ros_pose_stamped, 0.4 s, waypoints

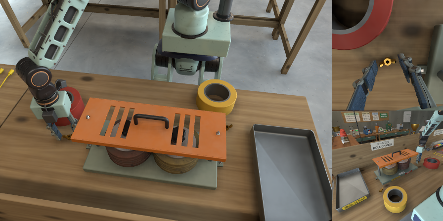R 502 -378 31, 1 0 -100, -28 96 0, 52. Base. Camera 909 30 729, -63 -9 -77, -15 99 1
pose: {position: {x: 0.5021, y: -0.3778, z: 0.0307}, orientation: {x: -0.140, y: 0.990, z: -0.002, w: 0.006}}
gripper: {position: 0.0520}
base: {forward: 0.0000, left: 0.0000, turn_left: 0.000}

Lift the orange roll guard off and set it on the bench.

pose: {position: {x: 0.5039, y: -0.3451, z: 0.1835}, orientation: {x: -0.313, y: 0.950, z: -0.003, w: 0.004}}
gripper: {position: 0.0340}
base: {forward: 0.0000, left: 0.0001, turn_left: 0.000}
